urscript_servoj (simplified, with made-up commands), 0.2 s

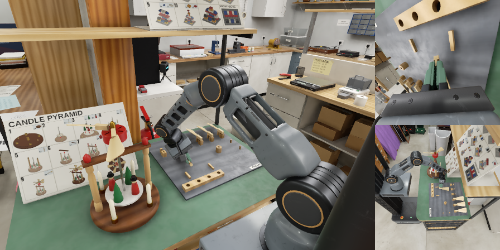R joints -13 51 86 -29 58 34, 551 35 67, -9 -44 -89, 1 89 -45, 3. Torso joints 586. Base. Camera -103 389 622, 78 -42 -47, -47 -88 2
servoj([-0.2295, 0.8948, 1.5023, -0.5067, 1.0153, 0.5889])
rq_move(247)
set_torso([0.586])
set_base([0.000, 0.000, 0.0000])

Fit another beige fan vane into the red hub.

servoj([-0.1680, 0.7630, 1.5960, -0.4182, 0.9722, 0.4963])
rq_move(255)
set_base([0.000, 0.000, -0.0001])
